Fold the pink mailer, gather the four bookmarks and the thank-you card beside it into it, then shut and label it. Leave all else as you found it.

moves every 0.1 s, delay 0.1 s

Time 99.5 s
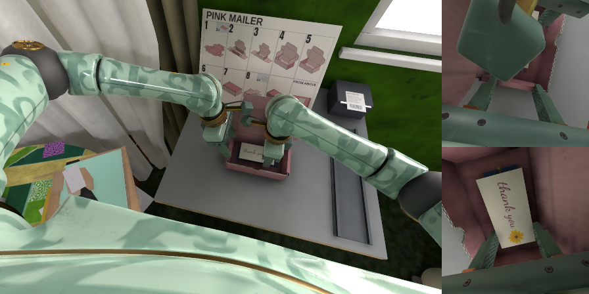C560 R534639321502600505522495597057e590584275 L506628325534594493479501402059e419557320

hold
R501504502500500500511
hold
hold
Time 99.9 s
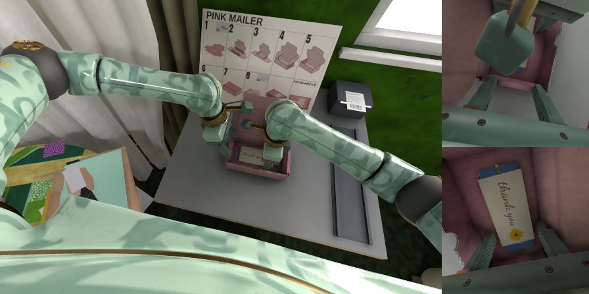C560 R534641321502600505522495597068e590585274 L506628325534594493479501402059e419557320

hold
R501498501
R505478499
R511459496500500502500
R521461493501500509500
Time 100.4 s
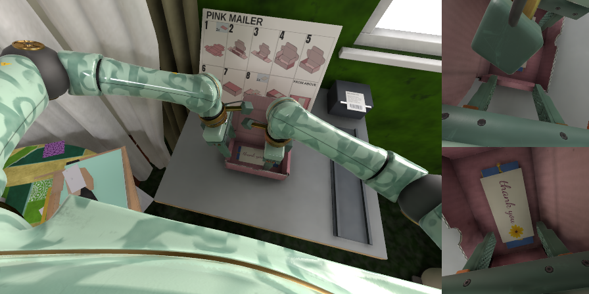C560 R536633320501600506522494597068e595581275 L506628325534594493479501402059e419557320

R529473492502500517478
R533486494502499524500e544502450
R535493496503499528500
R536495500504499529500
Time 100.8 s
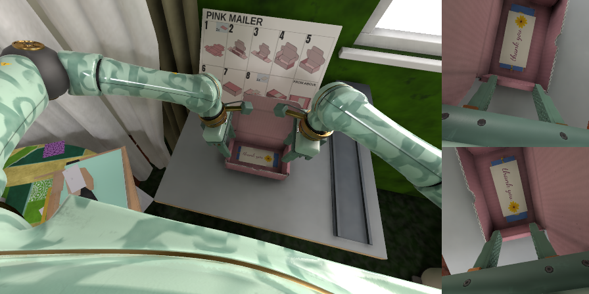C560 R548622317473596509522497598046e612580257 L506628325534594493479501402059e419557320

R535493504504499530500
R532490511504500531500
R528486519503502531474e504504483
R523482527501502530500
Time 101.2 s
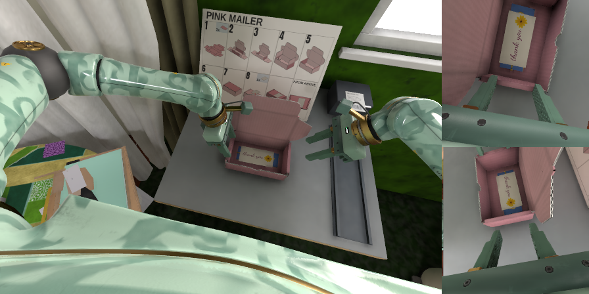C560 R562617320434574513522502598046e619580245 L506628325534594493479501402059e419557320

R518481534500502529500
R510486541500502523500
R500494542500501515500
R486501534
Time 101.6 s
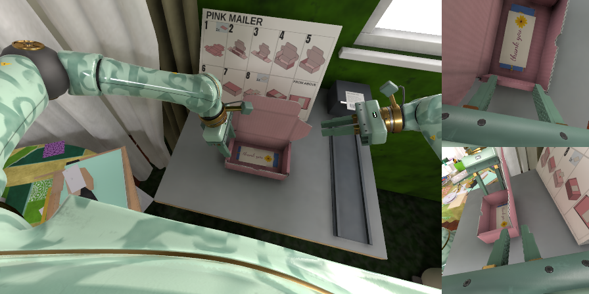C560 R568609334411543515521510597020e611581258 L506628325534594493479501402059e419557320

R476505523500501501500
R483505512
R494504505
hold
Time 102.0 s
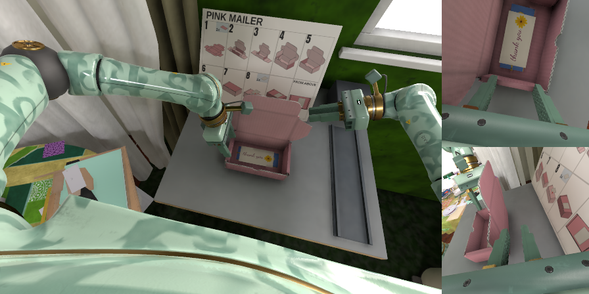C560 R561609342410540516522511597020e606582263 L506628325534594493479501402059e419557320

hold
R500502495500500500500
R499501488501500500500
R496500486503500500500
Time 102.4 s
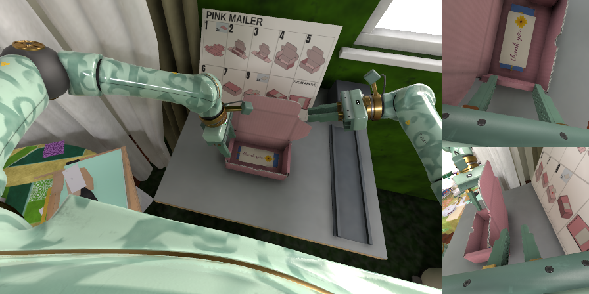C560 R560609340410541516522510597020e608583259 L506628325534594493479501402059e419557320

R493500488504499499508
R491501492504499499500
R488502496503500500511
R486504500502500500500
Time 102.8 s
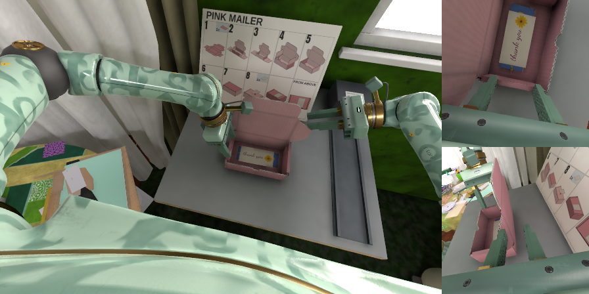C560 R557608334411541518522504598039e609586253 L506628325534594493479501402059e419557320

R485505502502500500507
R484505500501500500500
R483505498
R484505500
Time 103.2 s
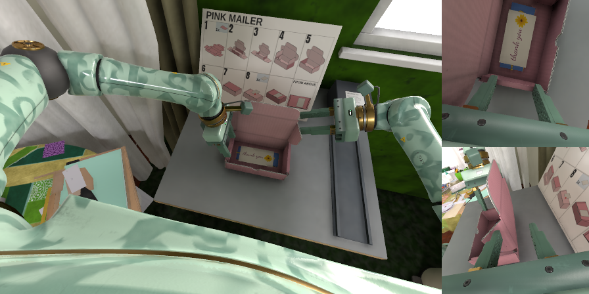C560 R551609333411540519522502598046e608588252 L506628325534594493479501402059e419557320

R486506502500500500487
R489506504
R493505505500500500476
R495505506
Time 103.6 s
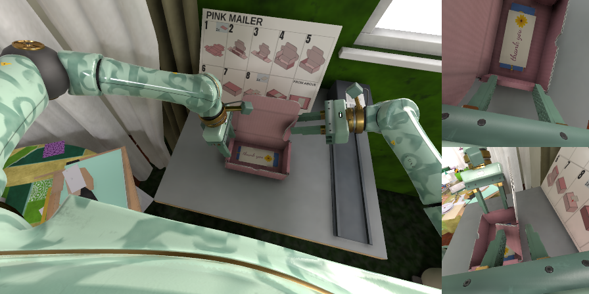C560 R547610333411540519522502598021e606589253 L506628325534594493479501402059e419557320

R497505506499500500490
R498504506
R499504505
R499504504
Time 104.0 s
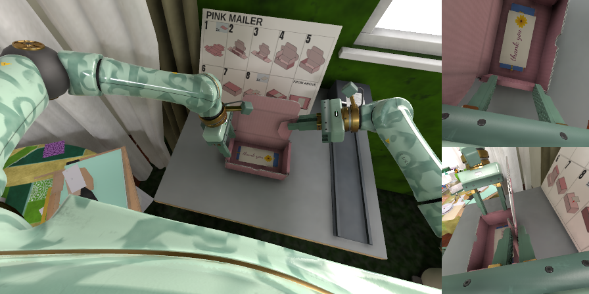C560 R545611334410540519521502598010e605589254 L506628325534594493479501402059e419557320

R499503504500500499497
R499503503500500499496
hold
R501503504501501500500
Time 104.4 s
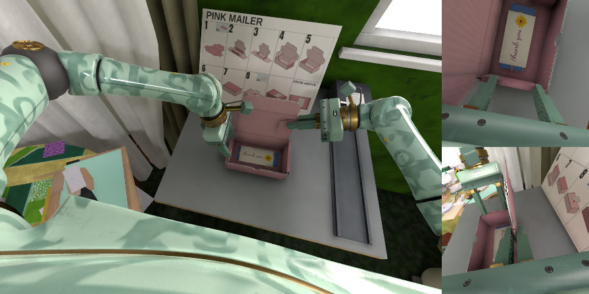C560 R545611334411541518521503598006e605589255 L506628325534594493479501402059e419557320

hold
R500502504
R500502504
hold
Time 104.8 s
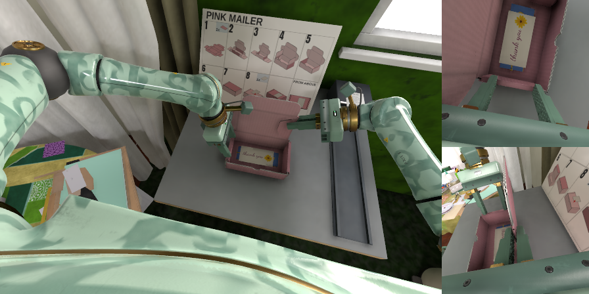C560 R545611334410541518521503598006e605589255 L506628325534594493479501402059e419557320

hold
hold
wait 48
L496495504498501494500
L491483509496501486460
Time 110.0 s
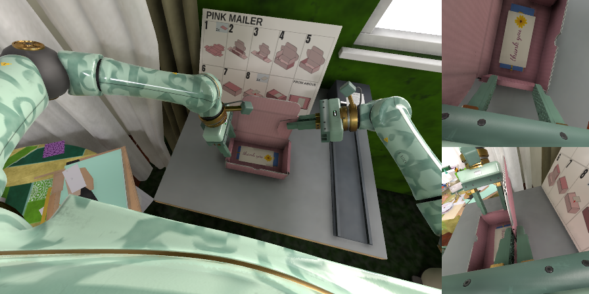C560 R545611334410541518521503598006e604589255 L505627325537592492479500402060e416557319

R500502503500501500490 L488479517495501479500
L486483522494501474500
L485487527494501472500
R501502501501500500500 L485488530494500472500
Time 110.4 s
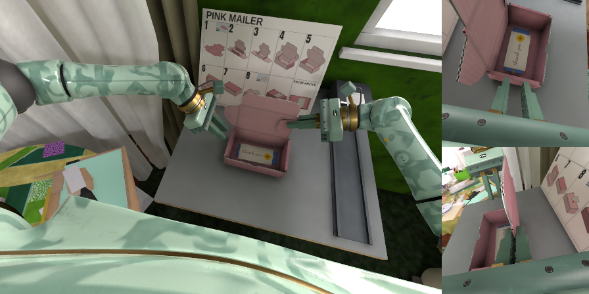C560 R545611335410540519521503598004e605589254 L499619334567573486478501402020e401561310

R500502500504500499500 L485487530494500472500
R500502498506500498500 L488487530495500473500
L503492532497500481500
L517498531499500490500e526521503
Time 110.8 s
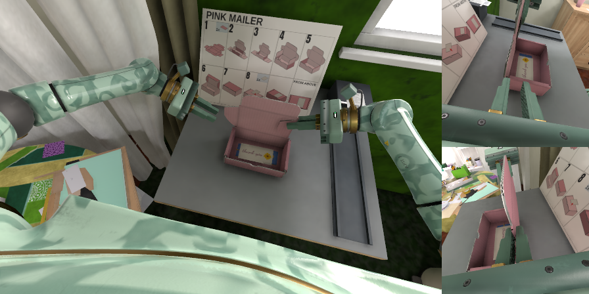C560 R545611334411541521522496598004e605590252 L495613347588544482478503402020e402571306

L526502518499500496500e525519502
L526505503
L514504493500499500500
L506504486
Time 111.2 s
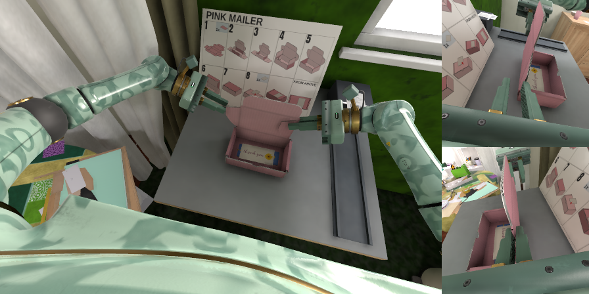C560 R546611334411541521522497598004e606590252 L502613350589541482479504402019e409576307

L505504484
L509504486500500500509
L513504488
L514504491499500500510
